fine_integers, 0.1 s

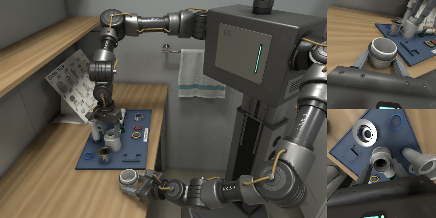R 544 -292 93, 0 0 -100, 50 -86 0, 59. L 578 -58 21, 38 -87 -32, -92 -40 0, 65. Base. Camera 815 502 729, -48 -69 -54, -81 58 -2
54363,-29246,9305,30298,8199,48,5933,57776,-5800,2094,17900,-11716,12798,6472,0,0,0

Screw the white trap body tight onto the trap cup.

54375,-29238,9309,30353,8212,-59,1933,57779,-5807,2079,17918,-11704,12782,5474,0,0,-1
